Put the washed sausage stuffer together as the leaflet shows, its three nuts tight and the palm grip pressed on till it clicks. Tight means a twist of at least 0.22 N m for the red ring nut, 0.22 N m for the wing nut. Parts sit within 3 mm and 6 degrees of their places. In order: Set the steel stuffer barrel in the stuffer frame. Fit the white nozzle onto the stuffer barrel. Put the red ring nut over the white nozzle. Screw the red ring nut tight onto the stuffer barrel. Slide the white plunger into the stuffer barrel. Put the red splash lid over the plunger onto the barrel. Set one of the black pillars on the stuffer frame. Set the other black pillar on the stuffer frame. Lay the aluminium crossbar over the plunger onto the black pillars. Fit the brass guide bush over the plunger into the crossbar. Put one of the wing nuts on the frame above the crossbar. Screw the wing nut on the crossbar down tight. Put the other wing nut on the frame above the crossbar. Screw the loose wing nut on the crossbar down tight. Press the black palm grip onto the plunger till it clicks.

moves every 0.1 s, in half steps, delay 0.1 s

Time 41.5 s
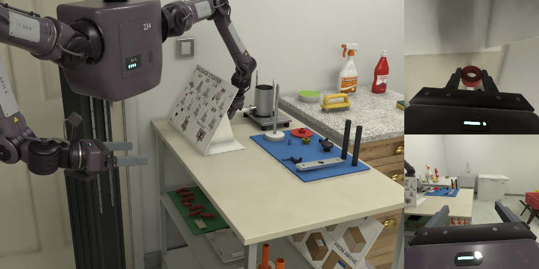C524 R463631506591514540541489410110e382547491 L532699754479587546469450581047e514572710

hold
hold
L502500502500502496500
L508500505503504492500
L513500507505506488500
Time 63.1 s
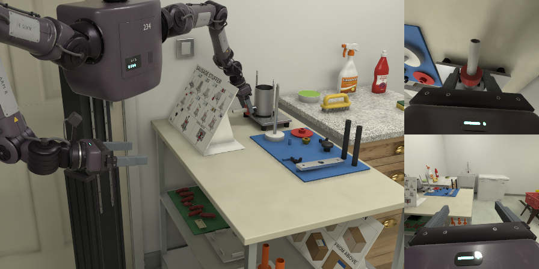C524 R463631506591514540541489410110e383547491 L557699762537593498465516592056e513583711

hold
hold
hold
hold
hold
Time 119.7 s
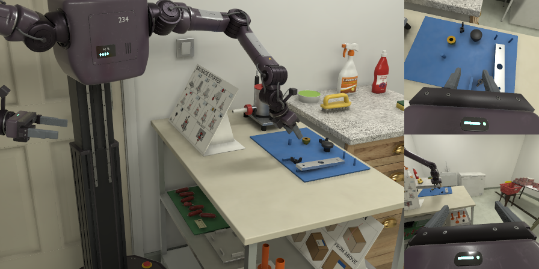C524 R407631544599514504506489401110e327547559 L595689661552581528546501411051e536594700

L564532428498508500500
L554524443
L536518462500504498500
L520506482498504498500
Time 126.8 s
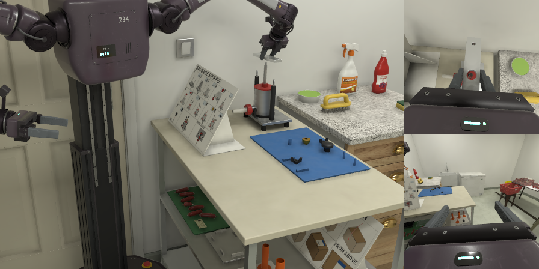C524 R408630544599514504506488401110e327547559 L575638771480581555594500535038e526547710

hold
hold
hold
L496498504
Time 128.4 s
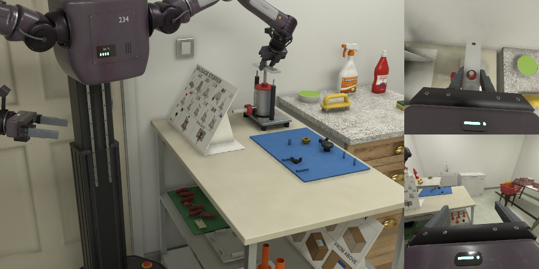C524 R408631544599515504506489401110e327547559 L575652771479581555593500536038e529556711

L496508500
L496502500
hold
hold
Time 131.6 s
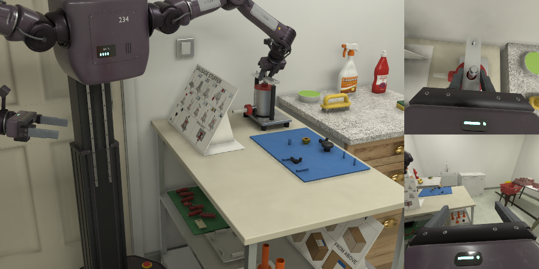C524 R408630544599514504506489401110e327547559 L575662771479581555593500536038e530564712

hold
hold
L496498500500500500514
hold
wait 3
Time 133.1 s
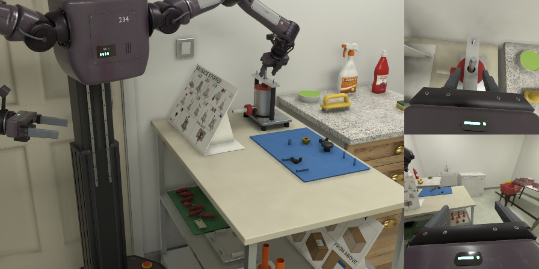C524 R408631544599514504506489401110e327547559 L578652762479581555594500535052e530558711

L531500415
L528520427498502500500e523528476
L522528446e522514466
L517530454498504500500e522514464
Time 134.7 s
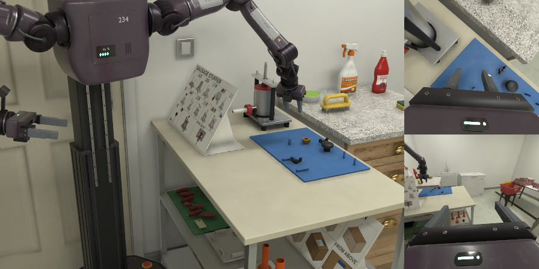C524 R407631544599514504506489401110e327547559 L601682711533588536576498435048e535563705

L531556439511574487500
L525546450509560487500
L518532466507544489500
L508518483505524492500
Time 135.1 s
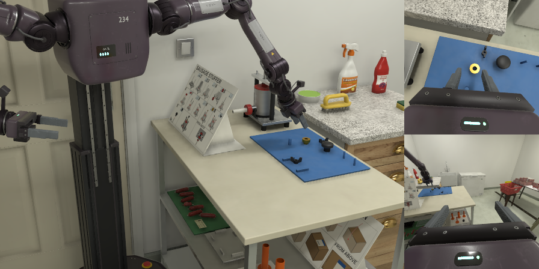C524 R408631544599514504506489401110e327547559 L606692701552582523542499409048e535570706

L500506496502508498500
hold
hold
hold
hold
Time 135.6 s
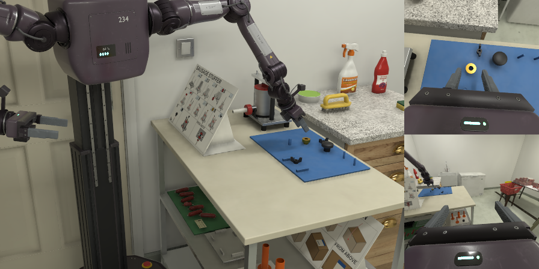C524 R408631544599514504506489401110e327547559 L607694699555581521535500406048e534574708

hold
L498498504
hold
hold
L502506500
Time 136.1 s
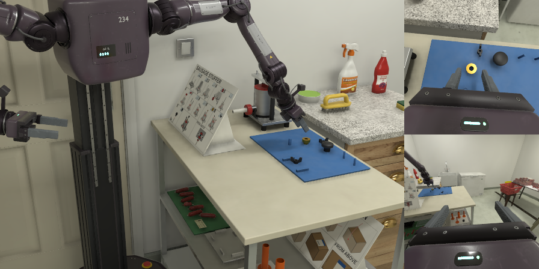C524 R408631544599514504506489401110e327547559 L607694700555581521535500406048e534574708

L508520503500500498500
L515534512e458592552
L518542516e456602540
L515542510
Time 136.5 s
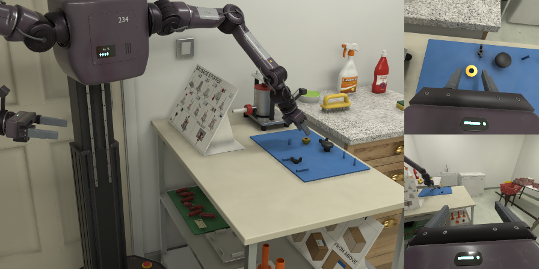C524 R407631544599514504506488401110e327547559 L611701701555581521536500407048e527591717

L512536505
L508522501
L504512500
hold
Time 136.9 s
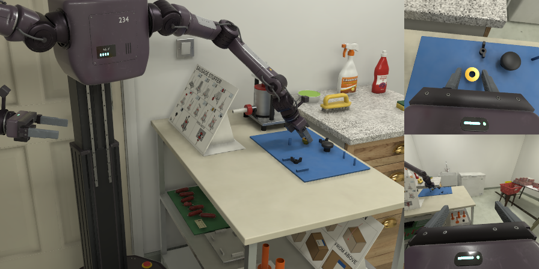C524 R408631543599515504506489401110e327547559 L613707702555581521535500407048e524601717

L498500502
hold
L498498502500500500476
hold
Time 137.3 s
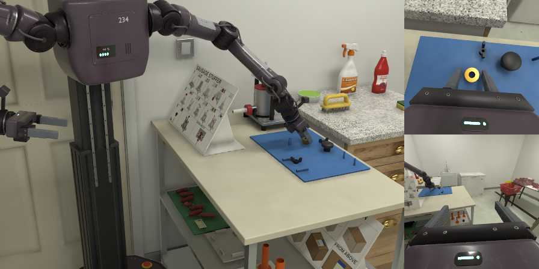C524 R407631544599514504506489401110e327547559 L613708702555581521535500406048e524601716

hold
hold
hold
hold
hold
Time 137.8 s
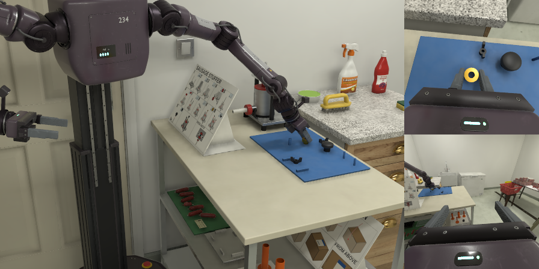C524 R408631544599514504506489401110e327547559 L613708702555581521535500406033e524601716

hold
L496476504
L495454510
L490442521500496500500
L481444530500494500500e548378461
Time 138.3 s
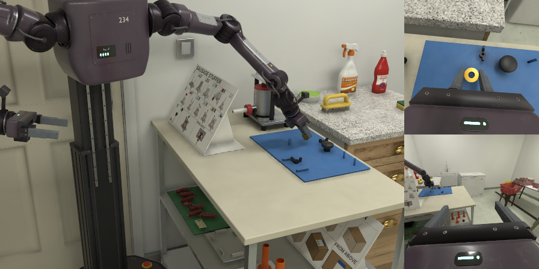C524 R408631544599514504506489401110e327547559 L613701704555581521536500407033e526595717

L475446531500494500500e558366426
L471436543500490502500e544374412
L464426557500488502500e520390428
L463414568500488500500e499402450
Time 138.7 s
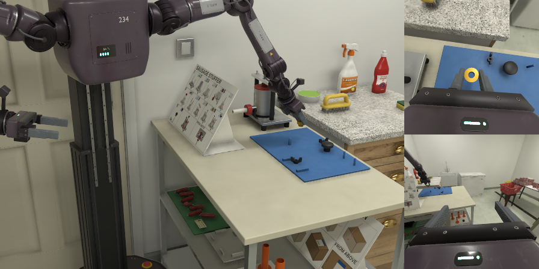C524 R408631543599514504506489401110e327547559 L608689712553581524541500409033e536567704

L460414572500488500500e487414466
L460416572500486500500e481426474
L460420570500488500500e478434478
L463422568500488500500e476440481
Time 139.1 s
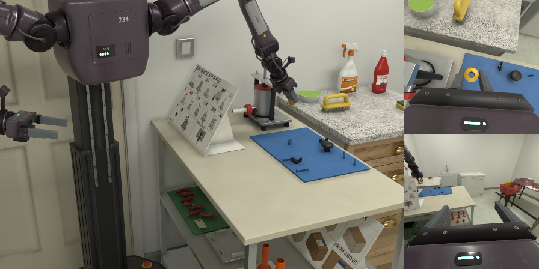C524 R407630544599514504506489401110e327547559 L598668729550581530551500414033e532544693

L463422568500488500500e473446485
L461424568500488500500e471452487
L458426570500488500500e471456491
L458426574500488500500e473460493
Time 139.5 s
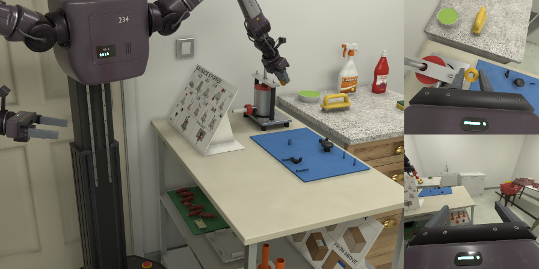C524 R408631543599514504506489401110e327547559 L590651745547581534559500419033e526532691

L458428574500488500500e474466495
L456436578500488500500e478476500
L453446580502488498500e488488499
L458464572502490498500e495498506
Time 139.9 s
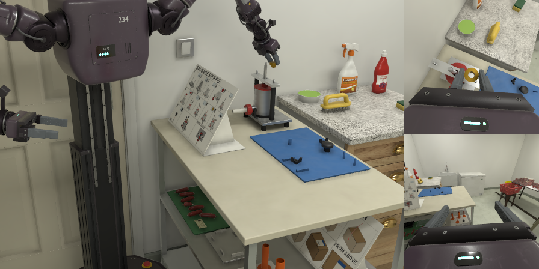C524 R407631544599514504506489401110e327547559 L582638760545581538565500424033e522527691

L465482561500492500500e499504514
L480494538500494500500
L492498515
hold
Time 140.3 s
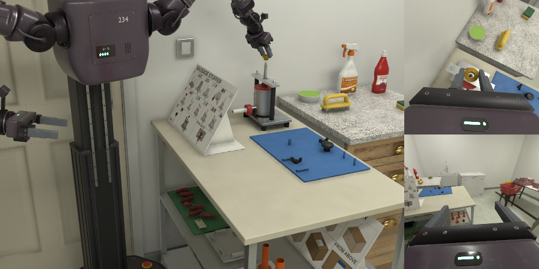C524 R408630544599514504506488401110e327547559 L576635771543581541569500428033e521528693

hold
hold
hold
L498502500
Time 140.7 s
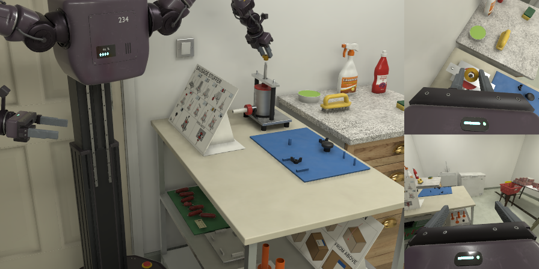C524 R408631543599514504506489401110e327547559 L576635770543581541569500428033e521528693

L498510500
L498518500
L498528500
L498546500
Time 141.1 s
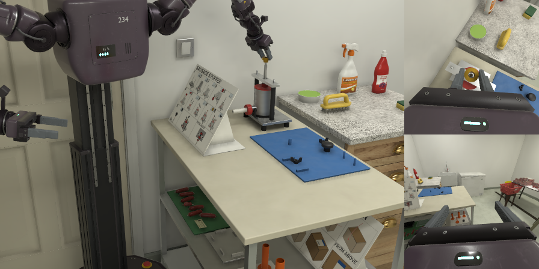C524 R408631544599514504506489401110e327547559 L576639770543581541569500428033e522530694

L496560500
L498564500
L498560500
L496548500
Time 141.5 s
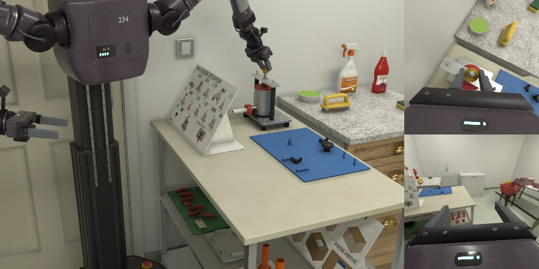C524 R408631544599514504506489401110e327547559 L576652770543581541569500428033e525536698

L498532500
L496520500
L496512500
hold
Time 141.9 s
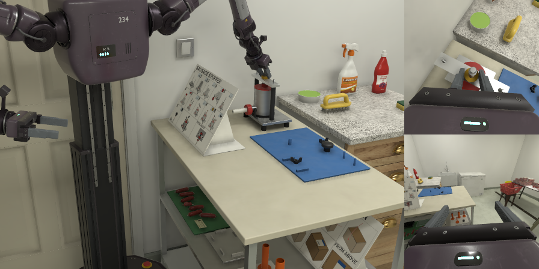C524 R408631544599514504506489401110e327547559 L576659770543581541569500428033e527541702

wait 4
L498498498
hold
hold
hold
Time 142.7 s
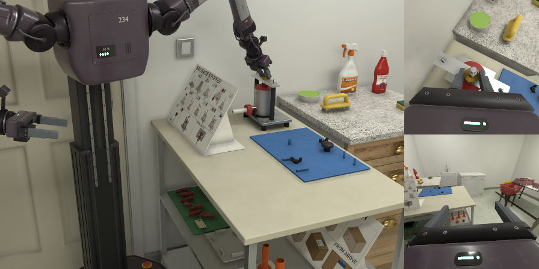C524 R408631544599514504506489401110e327547559 L576659770543581541569500428033e527541702

L496498500500500500515
hold
hold
hold
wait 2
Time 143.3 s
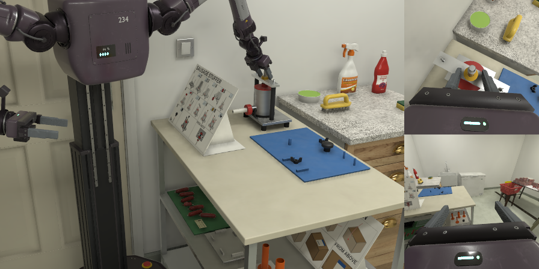C524 R408631544599514504506489401110e327547559 L576659770543581541569500428048e527541702

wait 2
L492484495
L483470486
L475460469494502499500
L471462453486506501500
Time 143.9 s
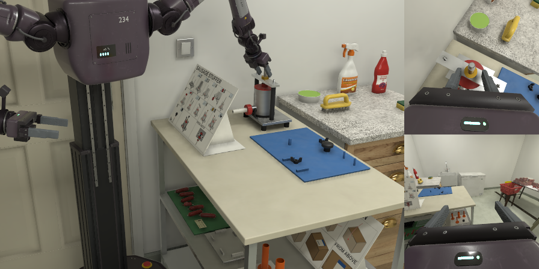C524 R408630544599515504506488401110e327547559 L574655767543581540569500428048e526538700

L476494427468512503500
L486530404450518501500e489502527
L505550400443514488500
L522560408446506476485
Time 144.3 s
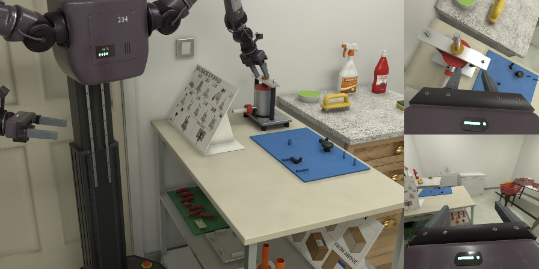C524 R407631543599514504506489401110e327547559 L570656749546588512562479424048e522533700

L542568424461496468500
L556572442480488466500
L565572453497484468500
L569570459511484473500
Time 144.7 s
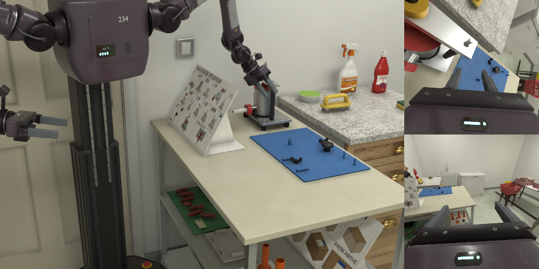C524 R408630544599514504506488401110e327547559 L580671734565576495556448436048e523546713

L571566459520486478500
L573562459526488483500
L575556458531492489500
L577548454534498498500
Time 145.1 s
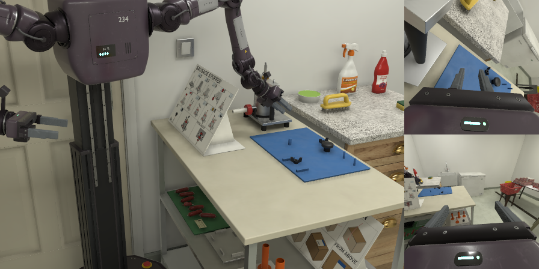C524 R408631543599514504506489401110e327547559 L597686724576564512553449432033e528563716

L578538448538506506500
L579530442541512516500
L575522436537522528500
L567514433532528538500
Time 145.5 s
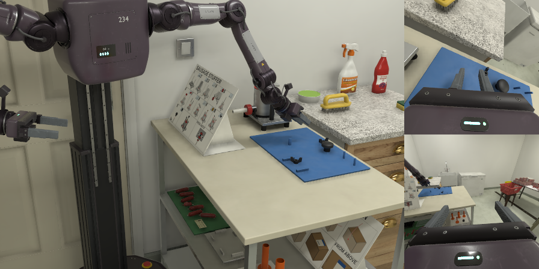C524 R408631544599515504506489401110e327547559 L617695710571566525549479415033e531583713

L551506439522526539500
L531504451511522533500
L515500475504512521500
hold
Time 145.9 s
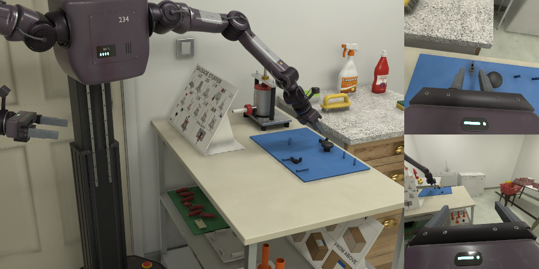C524 R408631543599515504506489401110e327547559 L625697699558578523537499407033e533590708

hold
hold
L498498500
L500504500
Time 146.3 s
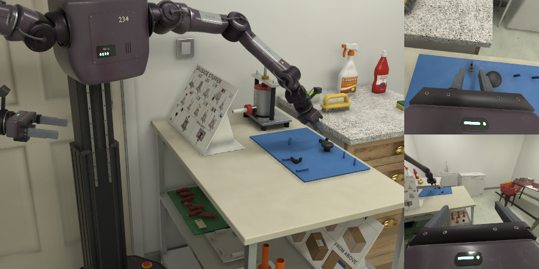C524 R407631544599514504506489401110e327547559 L625696699557579523537500407033e533591707

L506512503
L512526505
L517542510
L517544510
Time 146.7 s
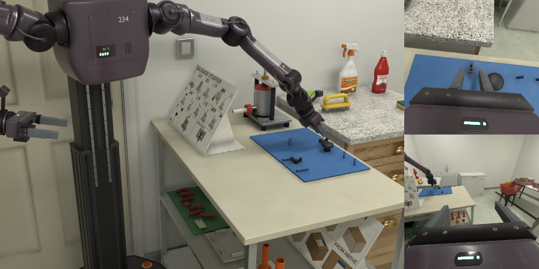C524 R407631544599514504506489401110e327547559 L628701700557579523537500407033e533595705

L515536508
L511526507
L506516505
L502508502
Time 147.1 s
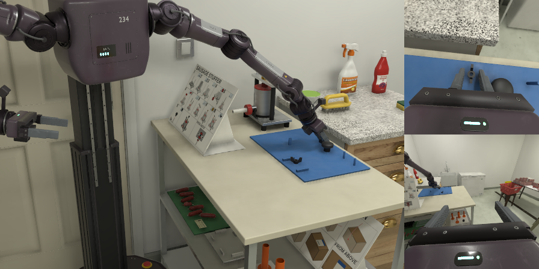C524 R408631544599514504506489401110e327547559 L631710702557579523537500407033e533607695

hold
hold
hold
L496496502500500500477
hold
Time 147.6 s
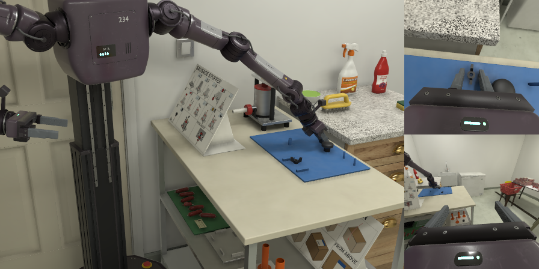C524 R408631544599514504506489401110e327547559 L632710702557579523537500407033e533608694

L498498502
hold
hold
hold
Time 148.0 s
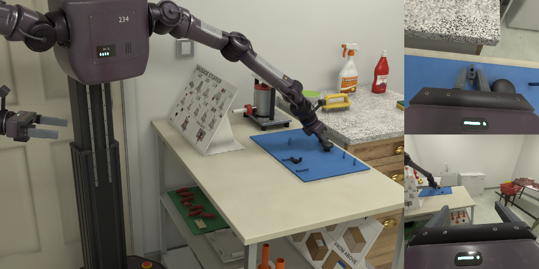C524 R408631544599514504506489401110e327547559 L632710702557579523537500407019e533608694

hold
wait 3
L496476502
L491454507500496500500
L473436527498484502500
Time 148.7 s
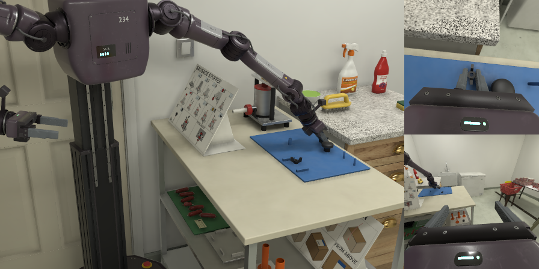C524 R408631543599514504506489401110e327547559 L631707702557579523538500407018e534603699

L455424542496474504500
L448418553495468506500
L444420554497466506500
L442422554497466506500
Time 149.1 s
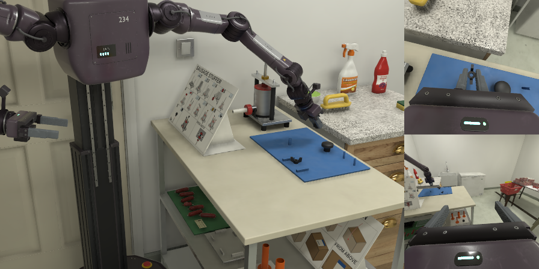C524 R408630544599514504506488401110e327547559 L622691712550581532555499417018e532584711

L442424556498464504500
L442424558500464504500
L439426560500464504500
L437426562500464502500e475446524
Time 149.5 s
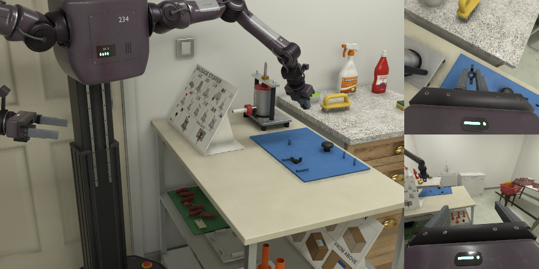C524 R408631544599514504506489401110e327547559 L612676722539582541573500431018e530572715

L437428562502464500500
L435430562502464500500
L433434565504464500500
L433446565504464498500
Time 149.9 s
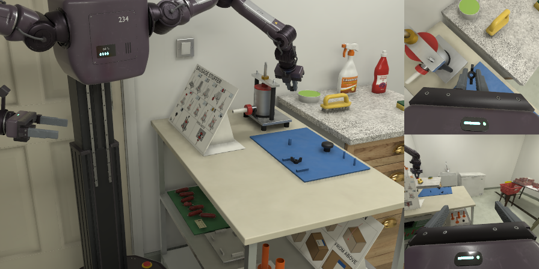C524 R408631544599514504506489401110e327547559 L598660736527582551588500453018e523559720

L435462563504466498500
L444482552504472498500
L460498540504478498500
L478502522504488500500
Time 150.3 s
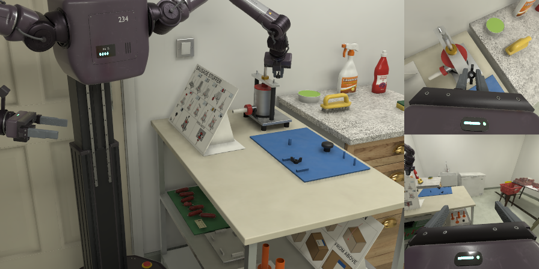C524 R407631544599514504506489401110e327547559 L585652749515580559597500476018e518552723

hold
L498500500500498500500
hold
hold
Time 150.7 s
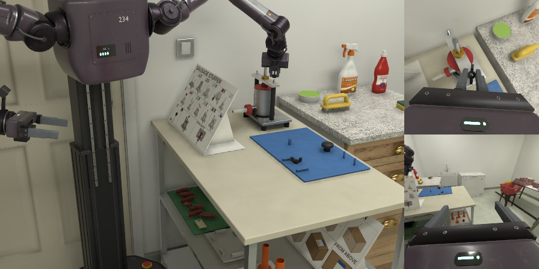C524 R408631544599514504506489401110e327547559 L583653752511579561598500482018e518552723

L496500502
L496506502
L498512500
L498516500
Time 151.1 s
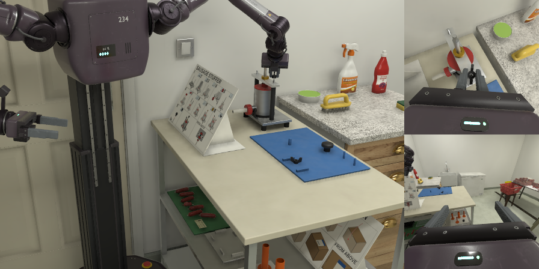C524 R407631544599514504506489401110e327547559 L582653752511579561598500482018e519553723

L498518500
L498518500
L498514500
L498508500
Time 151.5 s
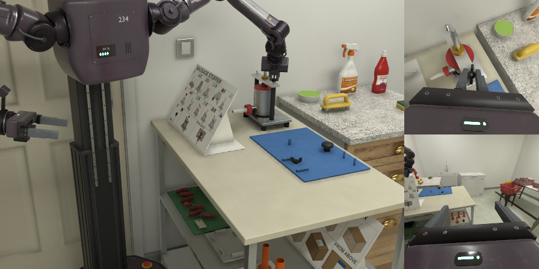C524 R408631544599514504506489401110e327547559 L583657752511579561598500482018e520555722

hold
hold
hold
L498502500498502500532
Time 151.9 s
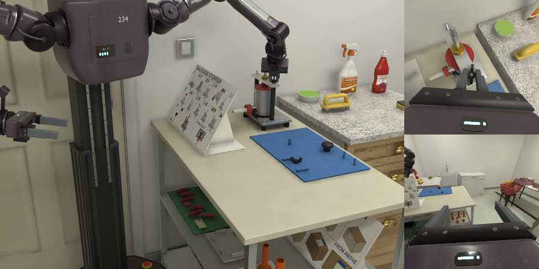C524 R407631544599514504506489401110e327547559 L583658752511579561598500483018e521555722

hold
hold
L498502500500500500500
hold
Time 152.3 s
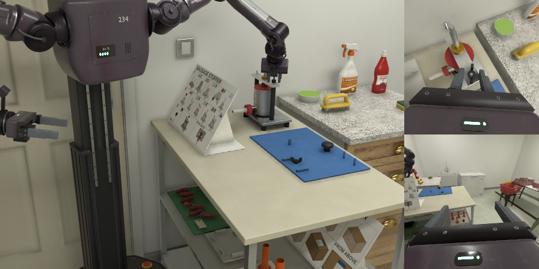C524 R408631544599514504506489401110e327547559 L583659752511579560598500482042e520555722

hold
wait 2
L496494500488506503500
L498490498473510507500
L496484500456516513500
